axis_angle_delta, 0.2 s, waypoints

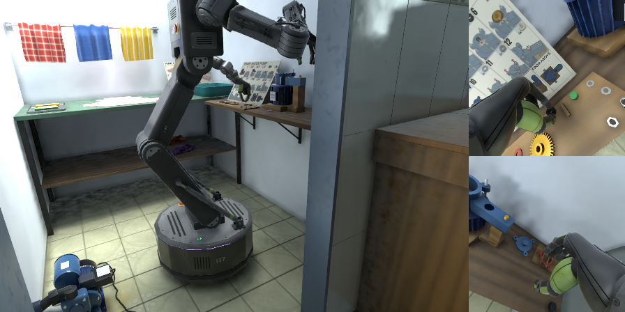R 473 -183 1019, 0 0 -100, 99 14 0, 56, tips 15 11 124, 21 82 126, 4 83 126, -13 83 122, -28 85 109. L 404 336 804, 4 1 -100, -100 3 -4, 5, tips 15 -31 124, 16 -57 125, 7 -44 67, -10 -42 59, -21 -40 54. Base. Camera -329 -1296 1027, 35 88 -32, 93 -38 -3

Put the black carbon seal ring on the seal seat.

right position: 0.0 0.0 0.0; gripper: 5.6; thumb: 0.0 0.0 0.0; index: 0.0 0.0 0.0; middle: 0.0 0.0 0.0; ring: 0.0 0.0 0.0; little: 0.0 0.1 0.1
left position: 0.0 0.0 1.1; gripper: 0.0; thumb: 0.0 -0.3 -0.1; index: 0.1 0.5 -0.1; middle: 0.0 0.0 -0.1; ring: 0.0 0.0 0.0; little: 0.1 0.1 0.0
base: 0.0 0.0 0.0
